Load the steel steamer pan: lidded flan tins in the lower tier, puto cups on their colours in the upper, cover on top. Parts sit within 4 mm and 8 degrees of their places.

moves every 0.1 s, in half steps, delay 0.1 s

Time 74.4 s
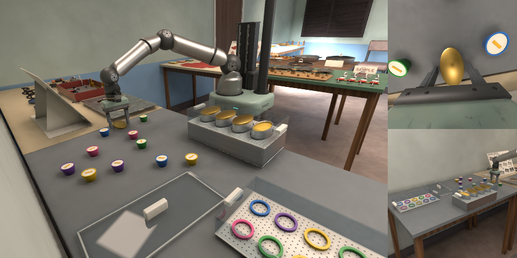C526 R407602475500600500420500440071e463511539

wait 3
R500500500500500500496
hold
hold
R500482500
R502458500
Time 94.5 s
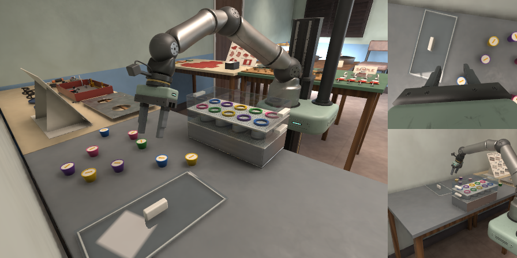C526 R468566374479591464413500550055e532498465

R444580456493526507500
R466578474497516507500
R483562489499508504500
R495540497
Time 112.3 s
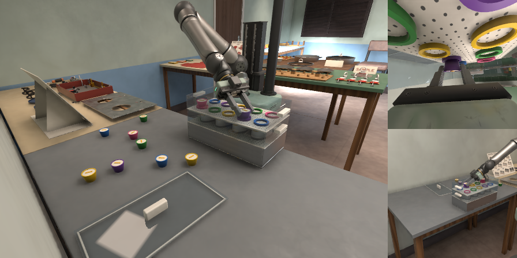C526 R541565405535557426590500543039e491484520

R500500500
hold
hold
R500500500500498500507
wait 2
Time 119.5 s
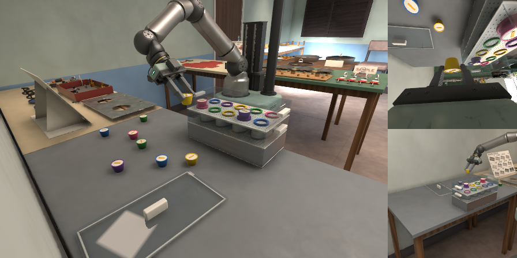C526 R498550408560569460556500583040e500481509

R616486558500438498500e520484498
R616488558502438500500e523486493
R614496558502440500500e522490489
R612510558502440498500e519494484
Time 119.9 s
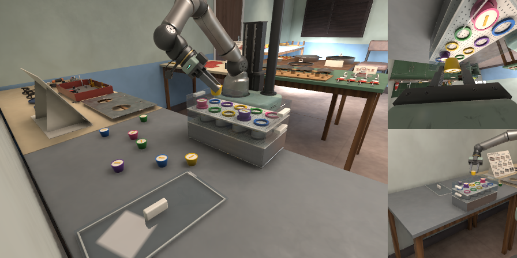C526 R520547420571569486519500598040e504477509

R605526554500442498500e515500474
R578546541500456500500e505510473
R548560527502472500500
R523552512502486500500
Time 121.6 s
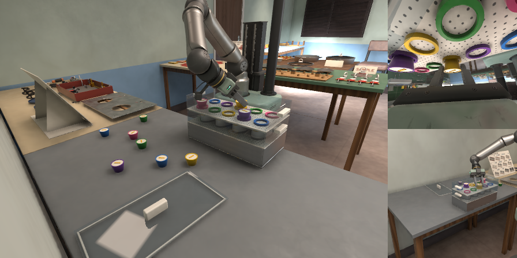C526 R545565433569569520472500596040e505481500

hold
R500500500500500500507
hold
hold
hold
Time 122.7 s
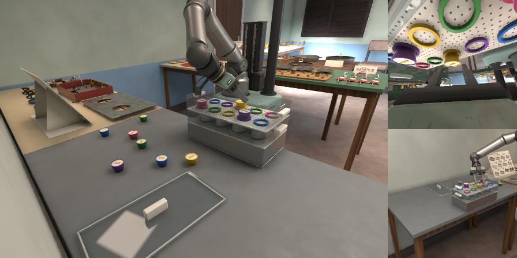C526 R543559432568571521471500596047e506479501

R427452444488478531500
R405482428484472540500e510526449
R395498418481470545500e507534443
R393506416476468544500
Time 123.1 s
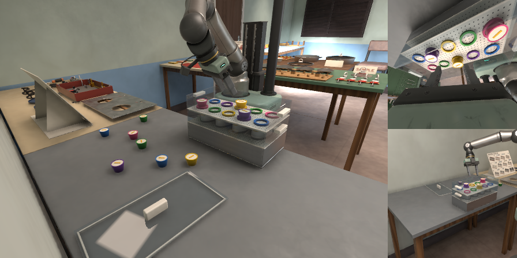C526 R526551418544587522455500589055e511480495

R397524417474468542500
R403546418473472538500
R418572431476476532500
R435598444479480525500
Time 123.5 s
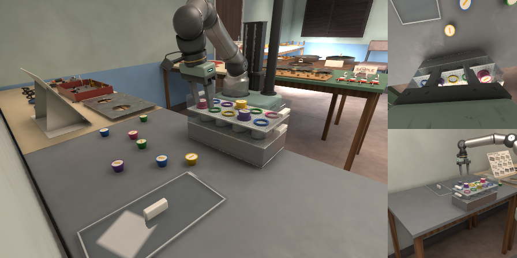C526 R505557400512599510436500577055e512488484

R455614462483486518500e478538482
R472620475490490510500
R485610487493494506500
R495594495
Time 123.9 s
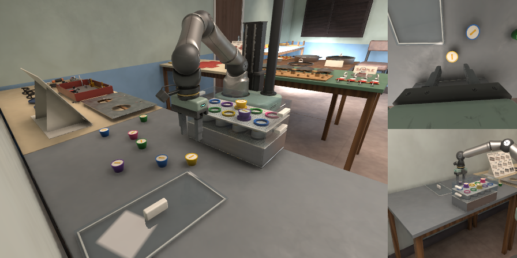C526 R496581393501600501429500570055e509497479

R500564500
R502540500
R500516500
R498506500
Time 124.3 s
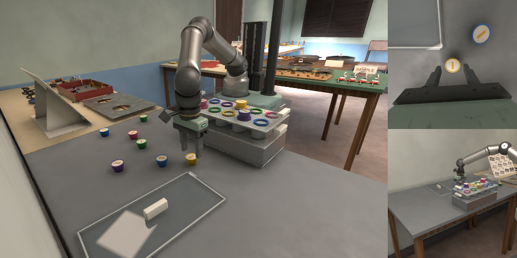C526 R496594392500600500429500570055e507502476

hold
hold
R500512500
R500524500
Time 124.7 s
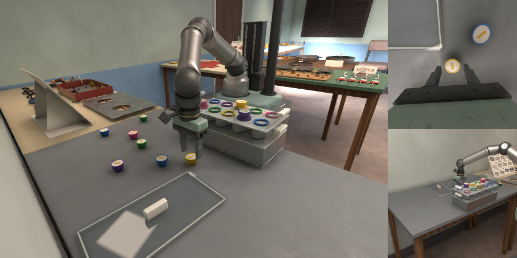C526 R495594392500600500429500570055e507503476

R500526500
R500520502
hold
hold
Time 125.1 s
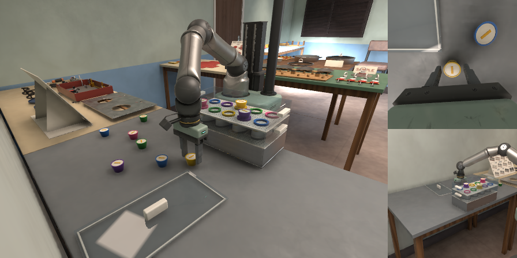C526 R495599393500600500429500570055e506505475

hold
R500500500500500500483
hold
hold
hold
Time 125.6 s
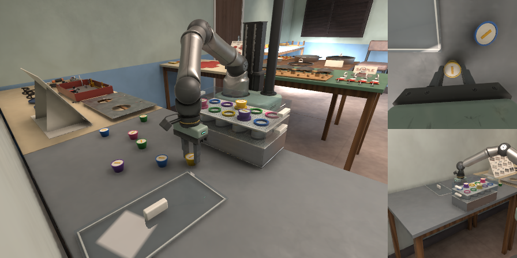C526 R495599393500600500429500570040e506505475

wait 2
R500484500
R500462500
R502430500e505472515
R504402501e508462521
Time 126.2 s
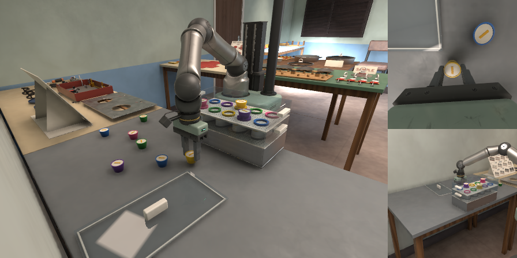C526 R495595393500600500429500570040e507503476

R507388507e515454523
R515384511e522450526
R524384517e525446530
R534390526e526442536
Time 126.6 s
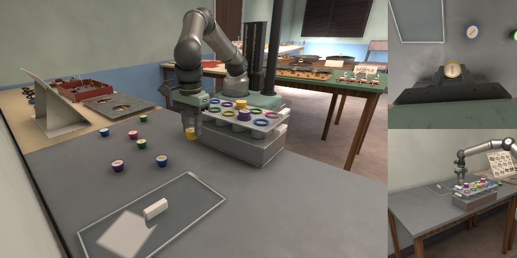C526 R497575393500600500429500570040e510493481

R549402537e530438545
R565416548
R580438559500498500500
R587466566
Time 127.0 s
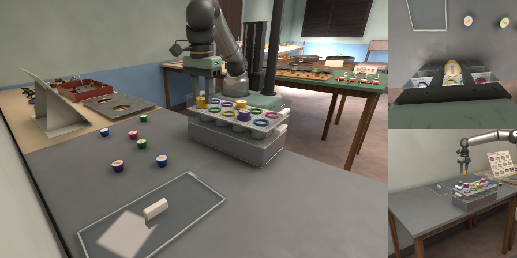C526 R508550402500600499429500570040e517479491

R587504564
R577538556
R549562537
R524570517e491506494
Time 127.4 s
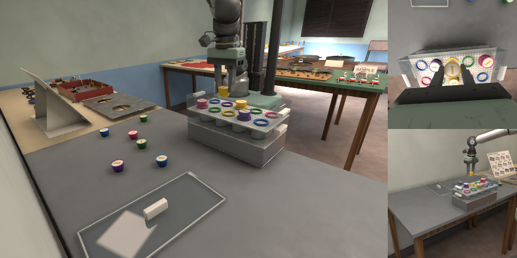C526 R526549416500600499428500569040e527467504

R507556505
R502534502
R502516500
hold
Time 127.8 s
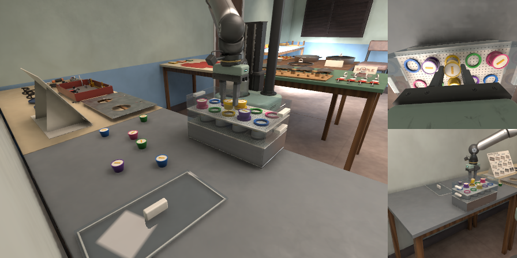C526 R529561418500600500428500569040e525468502

R498500500
hold
hold
hold
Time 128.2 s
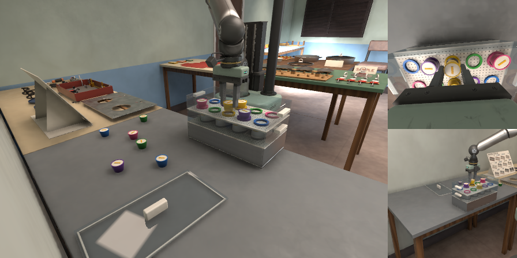C526 R529562418500600500428500569040e525468502

R500506500
R500512500500498500500
R500516500
R500516500
R500512500
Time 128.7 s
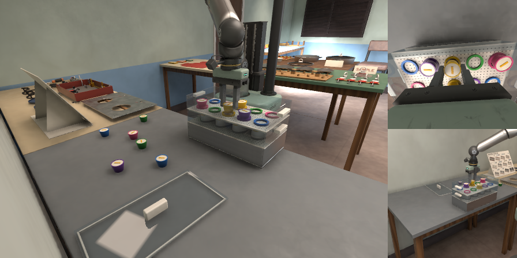C526 R529564418500600500427500569040e524469501

R500508500
hold
hold
hold
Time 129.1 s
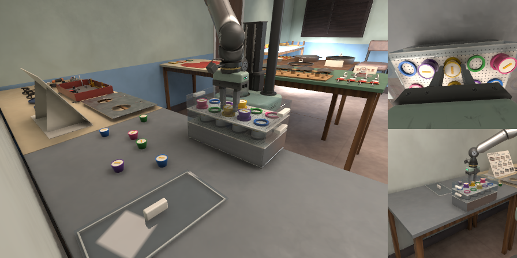C526 R529566418500600500427500569040e524469500

R500500500500500500507
hold
hold
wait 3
R498480500
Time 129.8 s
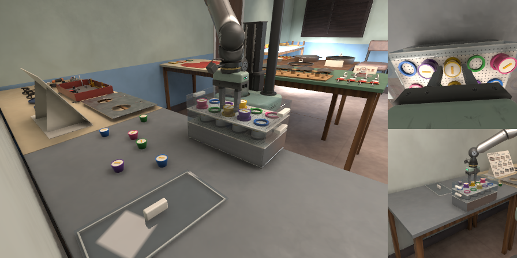C526 R529566418500600500427500569047e524469500

R492458500
R466438503
R433432504502500500508
R401454506
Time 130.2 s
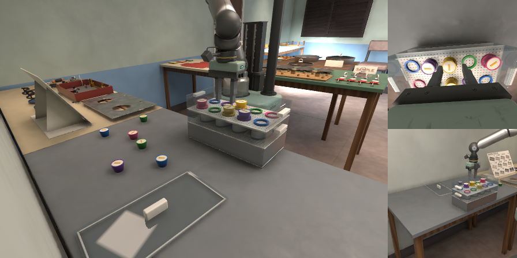C526 R524556419500600500427500569048e525467504

R381486506500502500500
R371502508e448526505
R371504508e443532500
R371506506
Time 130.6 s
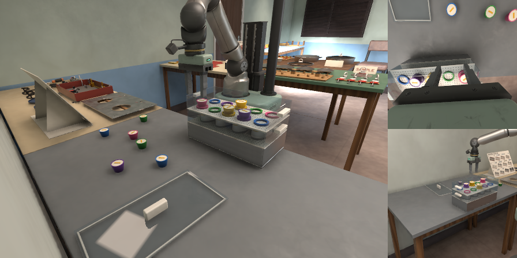C526 R498552420500600500428500569055e517470506

R373510506
R375522508
R379538507
R389558507
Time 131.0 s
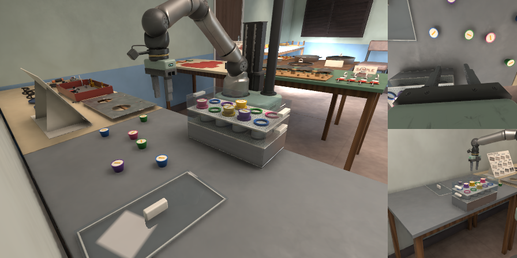C526 R469556421500600500428500569055e505479504

R401578506500502502500
R425598503e450566484
R447610501
R470608502
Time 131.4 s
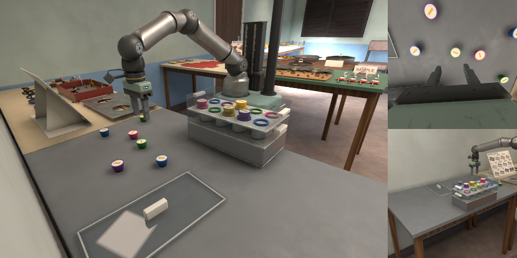C526 R450575422500600501429500570055e493493500

R488592500
R498564498
R500540500
R502518500
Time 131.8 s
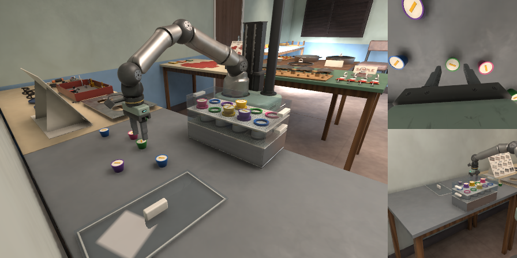C526 R447593422500600500429500570055e488503497

R500504500
hold
hold
R502512500
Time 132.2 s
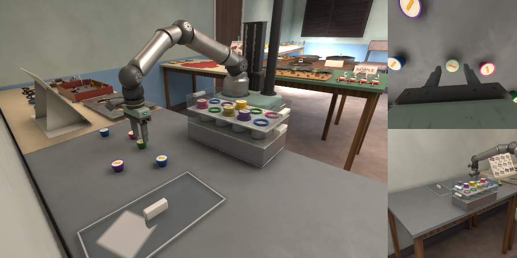C526 R447594422500600500429500570055e488503496

R502524500
R500526500
R498520500
R500512500
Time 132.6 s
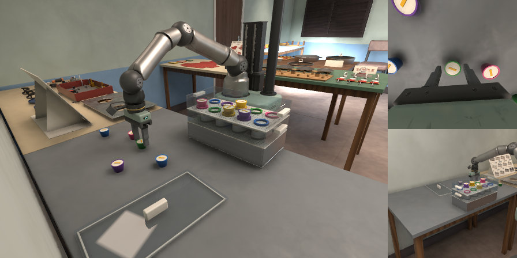C526 R447598422500600500429500570055e487505496

hold
hold
hold
R500500500500500500483
hold
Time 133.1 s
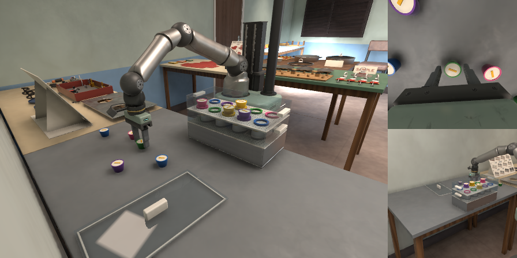C526 R447599422500600500429500570055e487506496

hold
hold
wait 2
R500482500
R500458500
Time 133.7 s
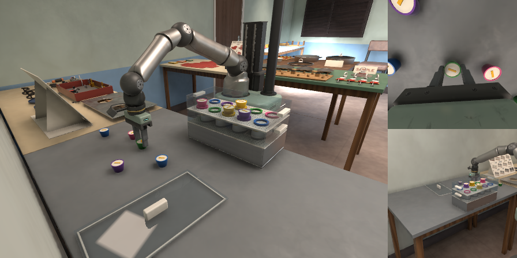C526 R447599422500600500429500570040e487506496

R506426501
R515400501e519454521
R529386502
R546388505
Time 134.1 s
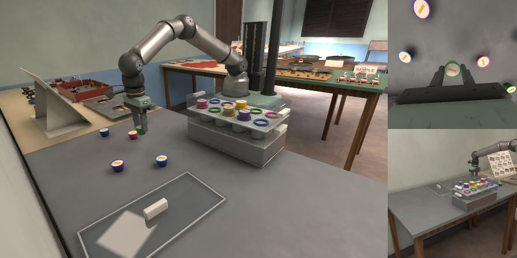C526 R449581422500600500429500570040e490498498

R568398504
R583412507
R598428508
R608442510500498498500
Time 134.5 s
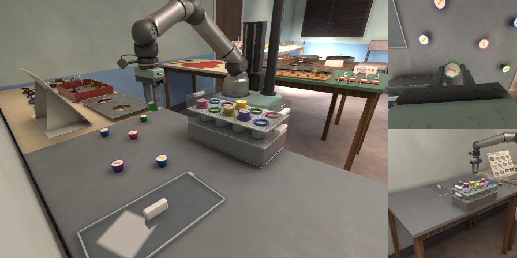C526 R462561424499600500429500570040e500483504

R616456509e555446529
R619466510e556452525
R620470510e560454522
R622472509e561460520
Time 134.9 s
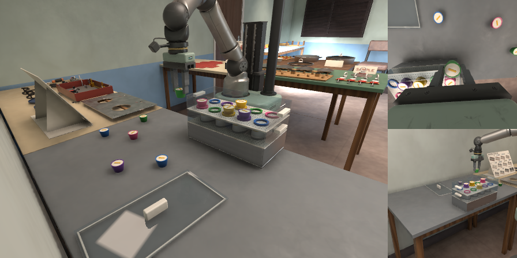C526 R491550427500600500428500570040e513470511

R619492510e556470515
R608518508e544480507
R573548505502498500500e517494494
R533568503
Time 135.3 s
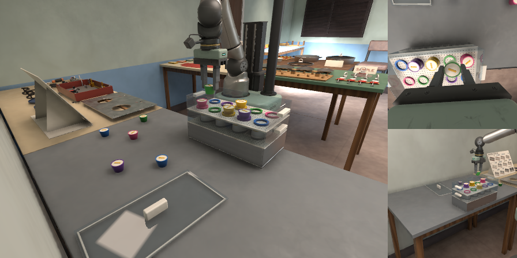C526 R516551429500600500428500569040e526463514

R510560500
R504536499
R500516500
R498506500
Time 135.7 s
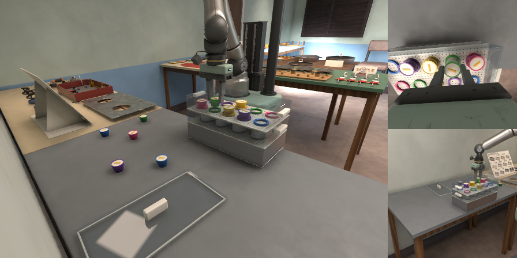C526 R518562429500600501428499569040e524465511

hold
hold
R498506500
R498512500498500500500
R500514500
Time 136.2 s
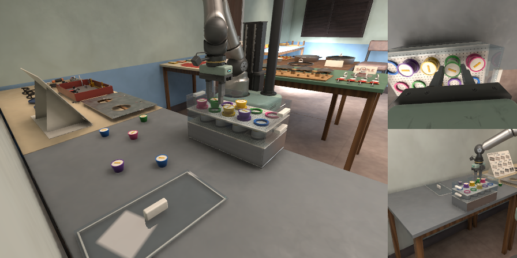C526 R518562429500600500428500569040e524465510

R500514500
R500512498
R500508500
R500504500
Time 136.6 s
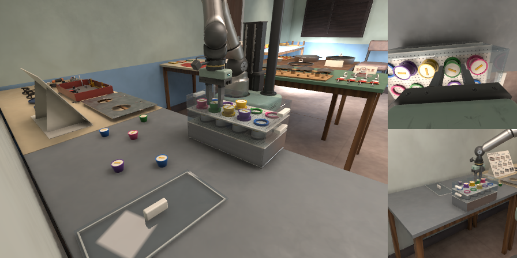C526 R518566429500600500428500569040e523466510

hold
hold
hold
R500500500500500500507
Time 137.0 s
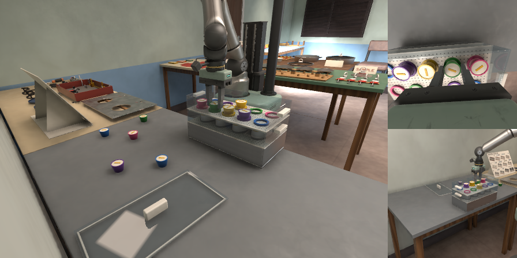C526 R518566429500600500428500569040e523466509

hold
hold
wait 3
R500482500
R498462498
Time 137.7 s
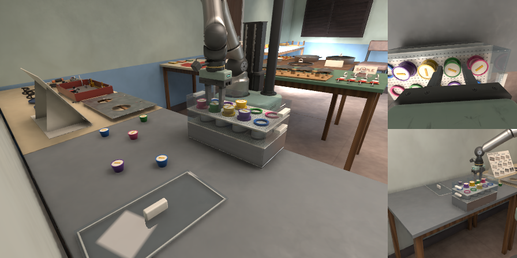C526 R518566429500600500428500569047e523466509

R485438489500498502500
R466428474498496502500
R437454454496492503500e468520482
R413494434495488503508e442544459
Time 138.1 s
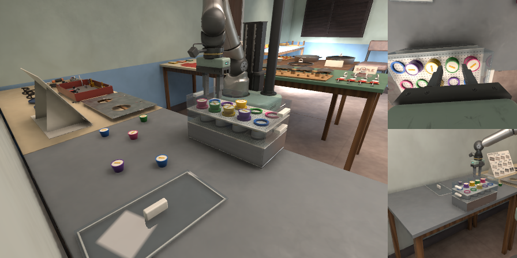C526 R514554426499600499426500568047e525464511

R403518424495486505500e440556447
R405524426493486506500e445562444
R407534427493486506500e448566445
R408546431493486506500
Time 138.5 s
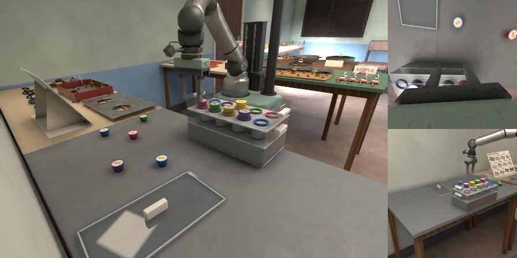C526 R497554413496600495421500561055e512476500

R417562435493486506500
R427578444495488505500
R444596455495492503500
R461606467495494503500
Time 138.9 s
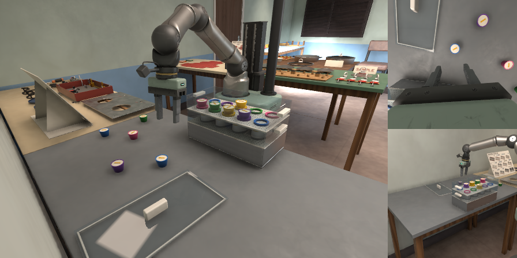C526 R476568396494599490415500552055e503492488

R478600482
R492586491
R500560498e486530493
R500536500e489518498
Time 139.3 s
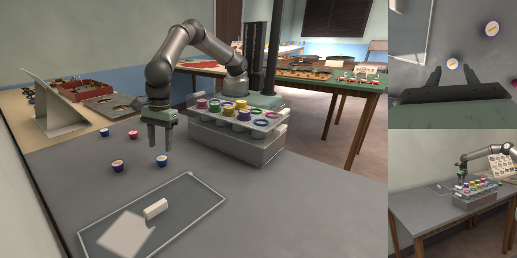C526 R470589392493599488413500550055e499505482

R500516500
hold
hold
hold
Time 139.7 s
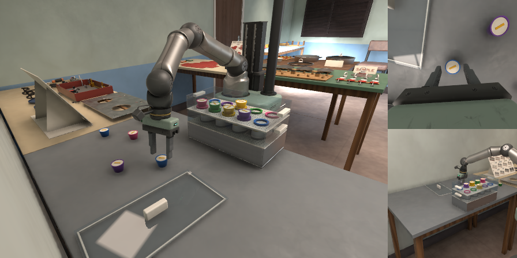C526 R470594392493599488413500550055e497507482

R500512500
R500524500
R500526500
R500520500
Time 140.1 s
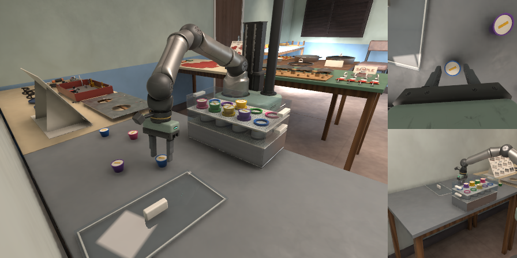C526 R470597392493599488413500550055e497508481

R500512500
hold
hold
R500500500500500500483
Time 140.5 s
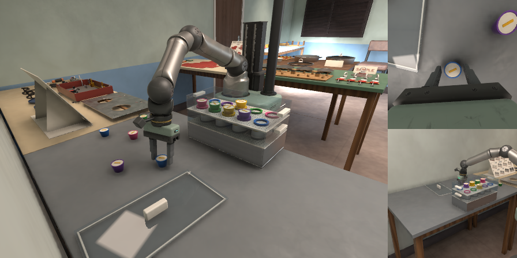C526 R470599392493599488413500550055e497509480

hold
hold
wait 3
R500480500
R504458501500498500500
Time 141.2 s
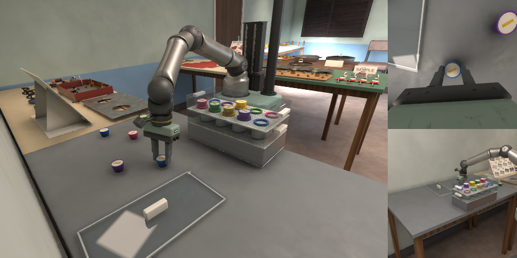C526 R470599392493599488413500550040e497509480

R521428502500496500500
R539406502500492500500
R564400503500488500500
R582408503500484500500
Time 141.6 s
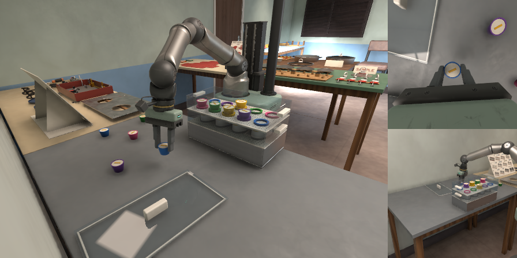C526 R475585392493599487412500547040e500501483

R597418502502482500500e533446522
R603424505502480500500
R606432507500480498500
R609436506500480498500
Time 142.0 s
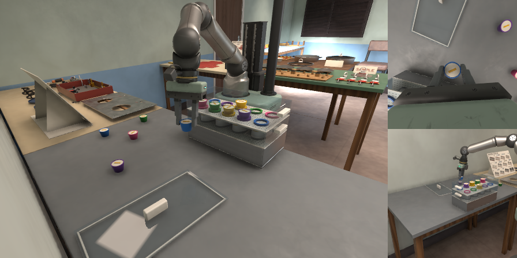C526 R495566393495599487406499534040e508487488

R611440505500478500500
R615444505500478500500
R615450505500478500500
R617460504502478500500
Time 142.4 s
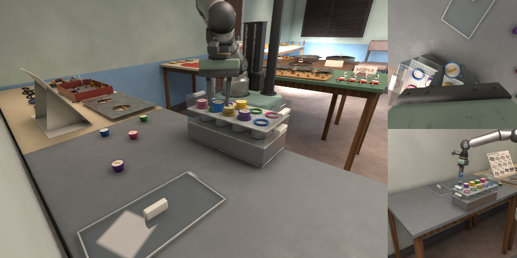C526 R520552395497599486402500518040e518478492

R618488506502478500500e529488494
R611518505500478498500e522498487
R576550503500486498500e513508483
R541570502500492500500e502514479
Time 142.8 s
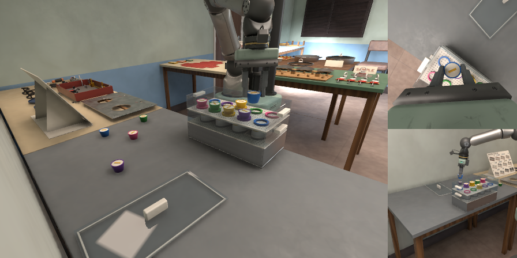C526 R546549396500599486400500501040e525474491

R513562501
R502538502
R500516500
hold
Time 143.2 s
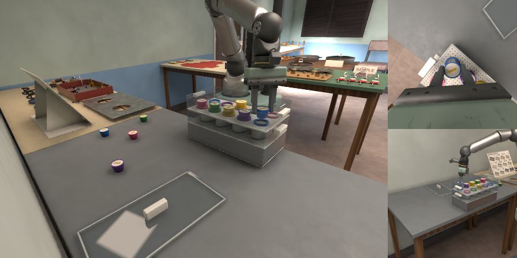C526 R551561397500599486400500498040e525477487

hold
hold
R500506500
R500512500
